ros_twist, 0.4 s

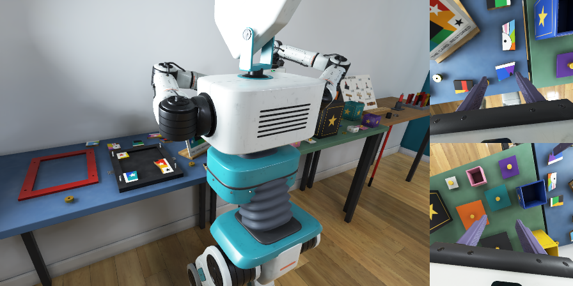R 450 -400 1029, 0 0 -100, 43 90 0, 74. L 306 -113 884, 0 1 -100, -3 -100 -1, 73. Base. Camera -468 424 1323, 79 -44 -42, -48 -88 3

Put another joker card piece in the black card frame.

right_twist: {linear: {x: 0.000, y: 0.000, z: 0.000}, angular: {x: 0.00, y: 0.00, z: 0.00}}
right_gripper: {position: 0.074}
left_twist: {linear: {x: -0.009, y: -0.021, z: -0.053}, angular: {x: -0.01, y: 0.00, z: -0.19}}
left_gripper: {position: 0.073}
cmd_vel: {linear: {x: 0.000, y: 0.000}, angular: {z: 0.000}}
